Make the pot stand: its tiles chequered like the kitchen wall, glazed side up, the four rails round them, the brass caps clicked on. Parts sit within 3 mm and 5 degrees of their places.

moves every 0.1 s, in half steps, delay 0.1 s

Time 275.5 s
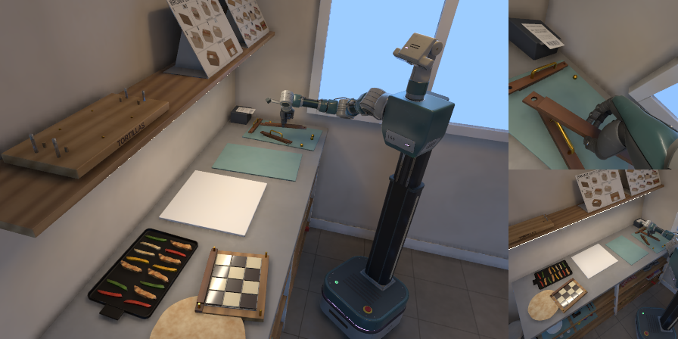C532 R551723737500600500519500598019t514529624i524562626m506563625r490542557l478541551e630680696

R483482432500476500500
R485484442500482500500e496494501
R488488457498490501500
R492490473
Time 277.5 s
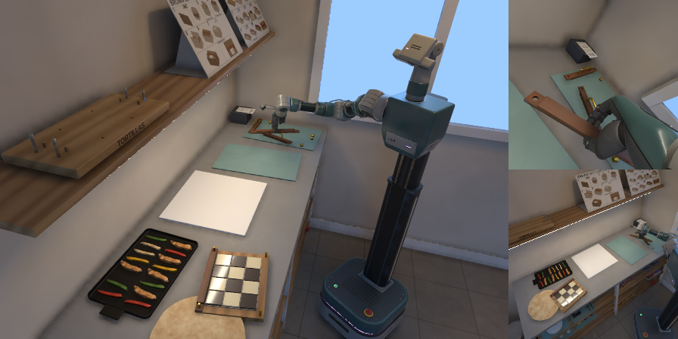C532 R535719704500600500492500600019t515529624i524562626m506563625r490542556l478541551e623681689

B537518560
B541521567
B544523572
B546524576
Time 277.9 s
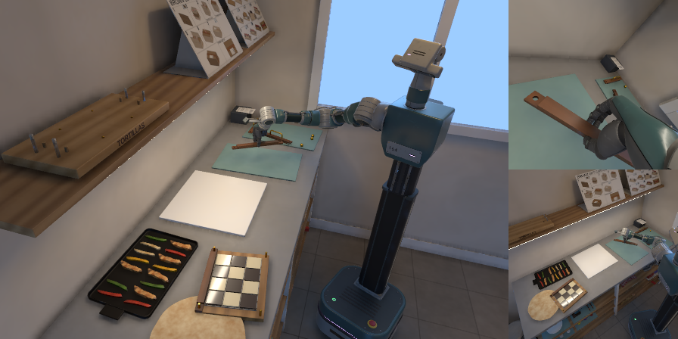C532 R510719660500600500474500596019t515529624i524562626m506563625r490542556l478541551e601681664

B548525579
B549525581
B549526580
B548525579
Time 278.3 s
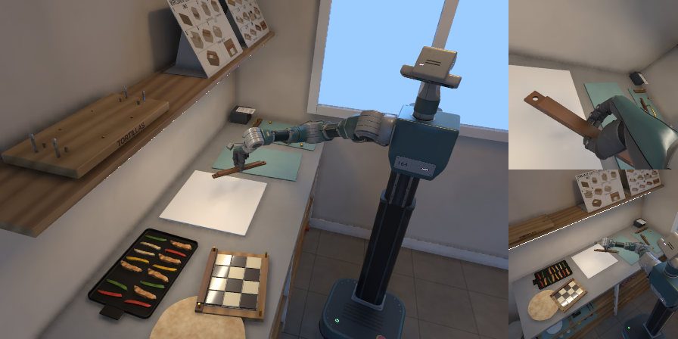C532 R490719598500600500452500588018t515529624i524562626m506563625r490542556l478541551e578681624

B546524575
B543522571
B539520565
B535517558
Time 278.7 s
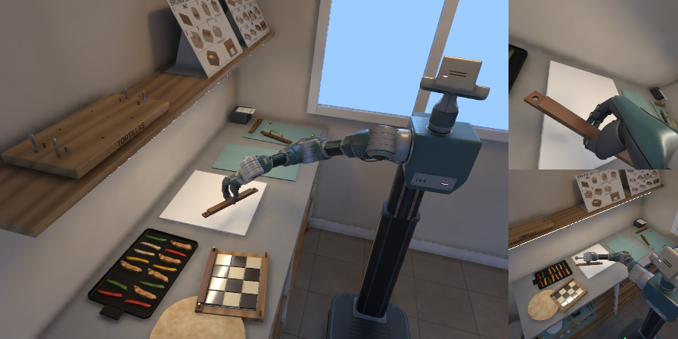C532 R486719537500600500434500575018t515529624i524562626m506563625r490542556l478541551e566681580

B530514549
B524512539
B518509529
B512505519
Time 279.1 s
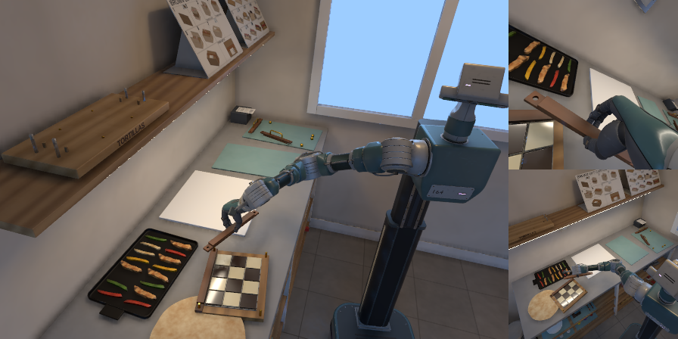C532 R490719500500600500424500565018t515529624i524562626m506563625r490542556l478541551e563681551

hold
hold
R501498504
hold
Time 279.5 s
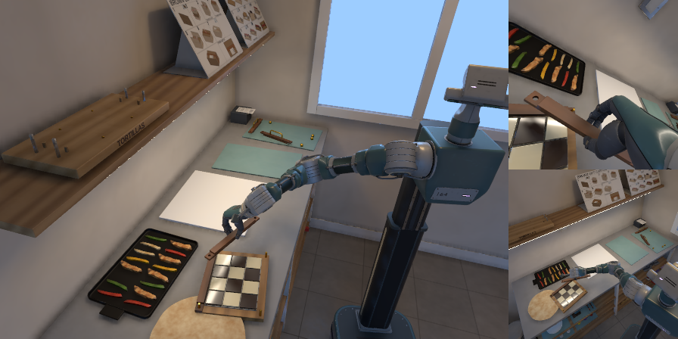C532 R491719494500600500422500563018t515529624i524562626m506563625r490542556l478541551e563681544

hold
hold
hold
hold
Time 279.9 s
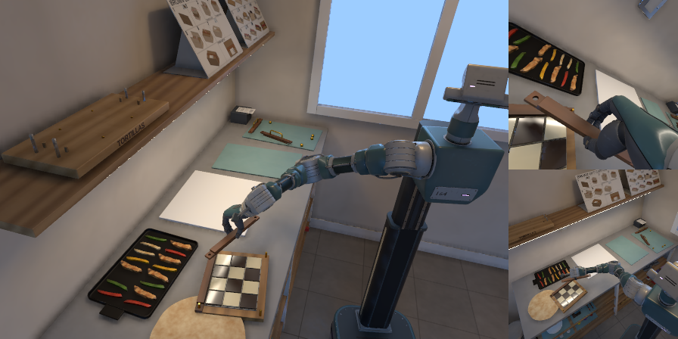C532 R491718494500600500422500563018t515529624i524562626m506563625r490542556l478541551e563681544

hold
R511500489
R519504478500498500500
R529508464500492500500
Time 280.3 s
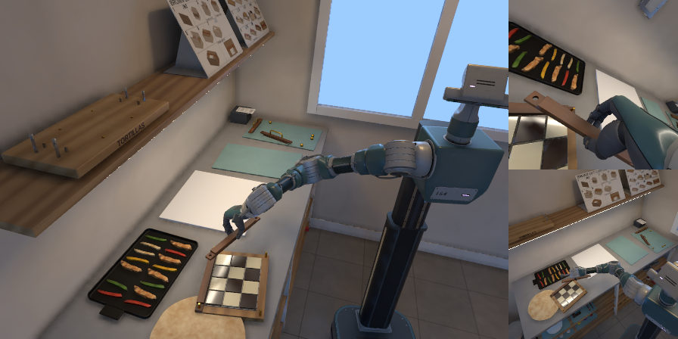C532 R492719493500600500422500563018t515529624i524562626m506563625r490542556l478541551e563681544

R536510453502482499500
R543512443502474499500
R548514440502466499500e495496498
R550514439501464497500e493492498
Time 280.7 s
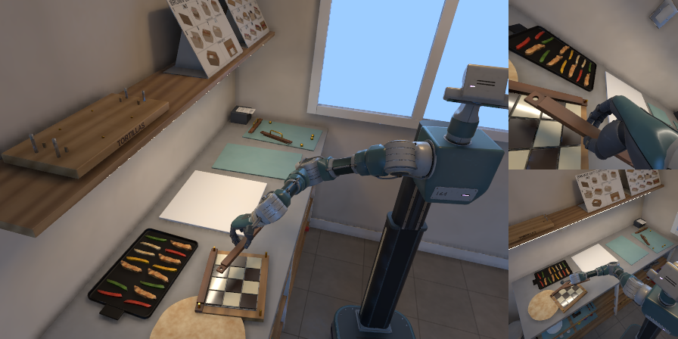C532 R500722483500600501414500551018t515529624i524562626m506563625r490542556l478541551e563682543

R546514440503464497500
R543514443501466497500
R540512447502468499500
R538510454502474499500
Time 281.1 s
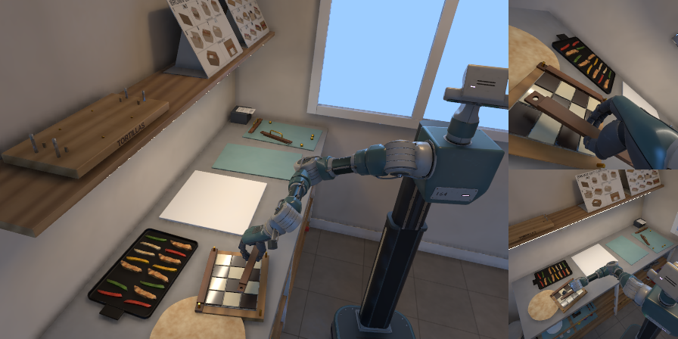C532 R509725471501600503404500527018t515529624i524562626m506563625r490542556l478541551e561681542

R534508460502478499500
R528508466500484500500
R522506473500488500500e489492489
R518504479
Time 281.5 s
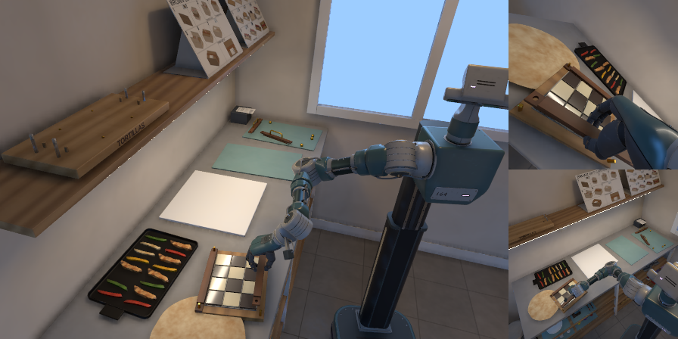C532 R516727462500600505401500512018t515529624i524562626m506563625r490542556l478541551e560680539

R513504484
R511502489
R506502493500498500500
Rt502523492m500490496
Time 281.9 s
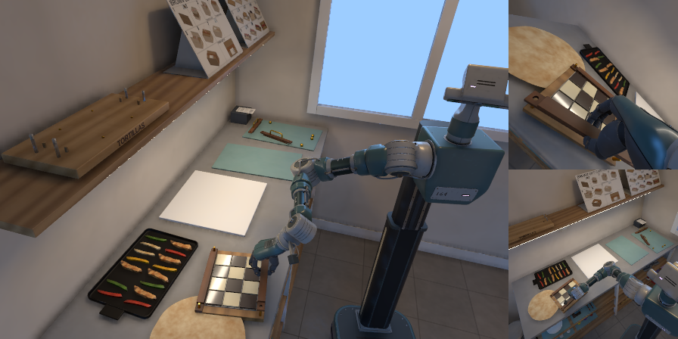C532 R518728459501600505401500511018t515529624i524562626m506563625r490542556l478541551e558680537

R504500499
hold
hold
hold
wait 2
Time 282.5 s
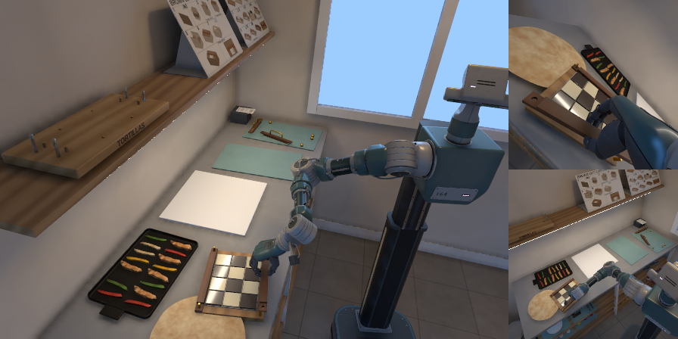C532 R518728459501600505400500510018t514529624i524562626m507563625r490542556l478541551e558680537

R501500504
hold
R503498501
hold
hold
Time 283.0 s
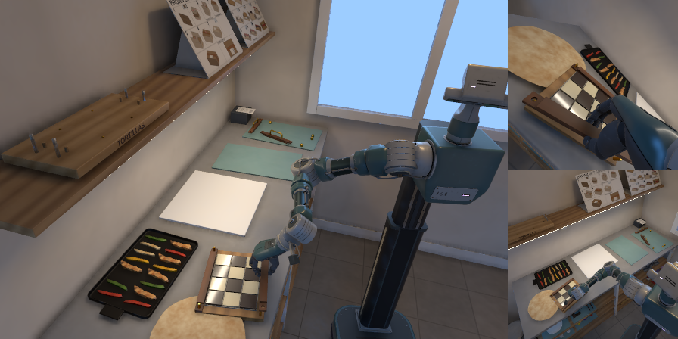C532 R518729459501600505400500510018t514529624i524562626m507563625r490542556l478541551e558680537

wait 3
R501504502499504503500
R501508502498508505500
R501510502498506505500
R503510501t504523492
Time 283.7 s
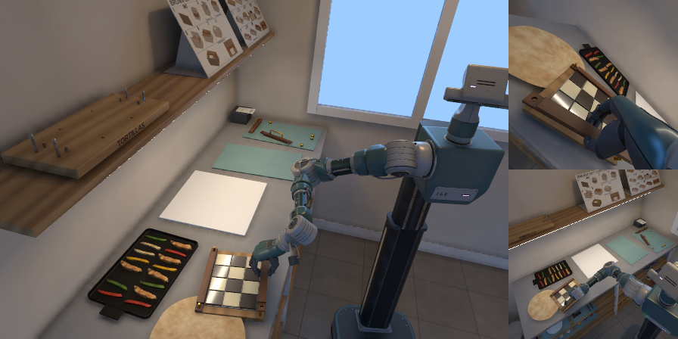C532 R518729459500600504401499512018t514529624i524562626m507563625r490542556l478541551e558681537

R503510501
R502508499502500499500
R502504499
R504502499
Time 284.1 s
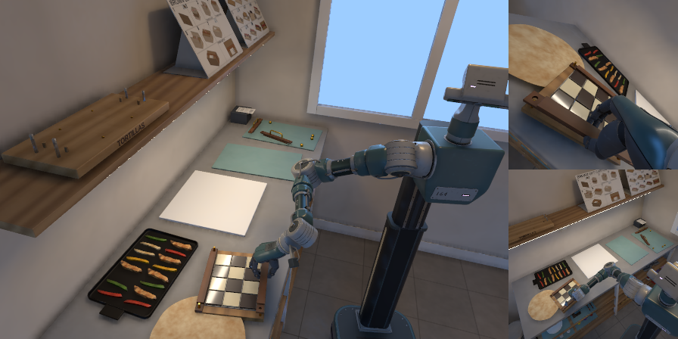C532 R518732460498600504401498513019t515529624i524562626m507563625r490542556l478541551e559681537

R503502501
hold
R501500502
R501502497
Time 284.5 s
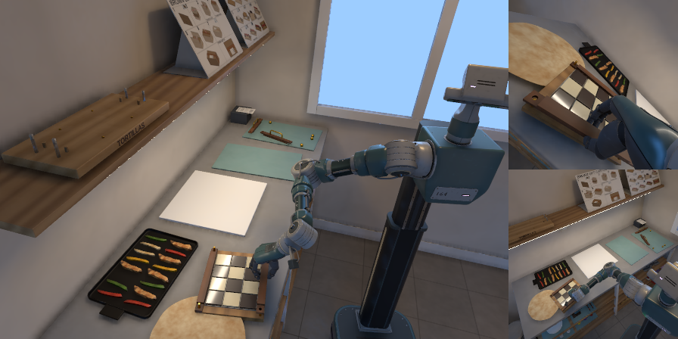C532 R518732460498600504401498513019t515529624i524562626m507563625r490542556l478541551e559681537

R502502499
R503502501
hold
hold
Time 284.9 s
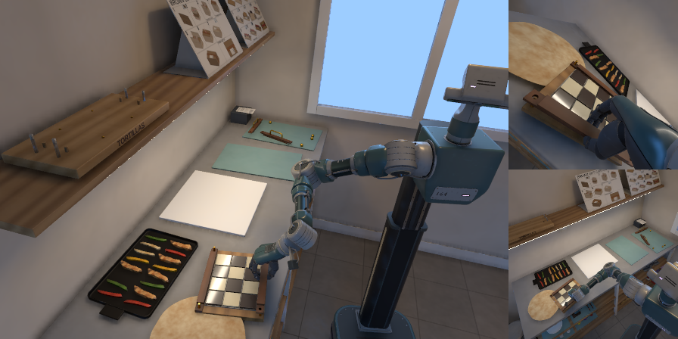C532 R518733459498600504401498513019t515529624i524562626m507563625r490542556l478541551e559682537

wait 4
R502490499505498502500
R504482499510498503500
R504486499
hold
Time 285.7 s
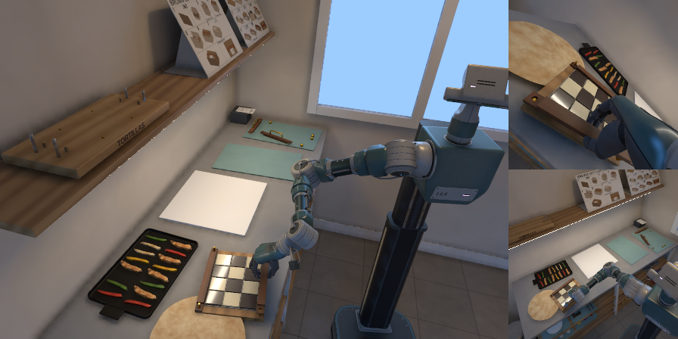C532 R518731460497600508401496512019t515529624i524562626m507563625r490542556l478541551e558681536

R501502502
R500504500502500499500
R502504499
R504504499e496494500
